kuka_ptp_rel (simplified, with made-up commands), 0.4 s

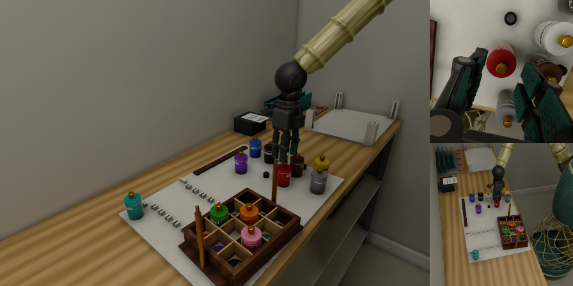R joints 142 24 31 120 -54 -47 54, 623 -123 992, 1 1 -100, 4 -100 -1, 44. Torso joints 624. Base. Camera 187 482 1390, 71 -54 -44, -63 -78 -6

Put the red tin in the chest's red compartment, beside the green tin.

PTP_REL {A1 -0.17, A2 0.10, A3 -0.36, A4 0.10, A5 -0.39, A6 0.39, A7 0.10}
